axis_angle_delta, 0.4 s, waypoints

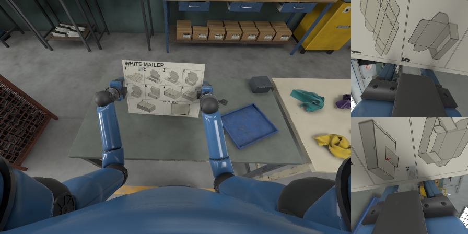R 643 -158 255, 86 -7 -50, 50 -4 87, 66. L 677 290 255, 86 -6 -50, -50 4 -87, 66. Base. Head 0 58. Camera 99 0 841, 53 0 -85, 0 -100 0

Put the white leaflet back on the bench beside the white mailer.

right position: 0.0 0.8 0.1; rotation: 0.01 0.19 0.98 0.5
left position: 0.0 -0.8 0.0; rotation: -0.64 -0.17 -0.75 0.4
base: -0.3 -0.3 -0.2
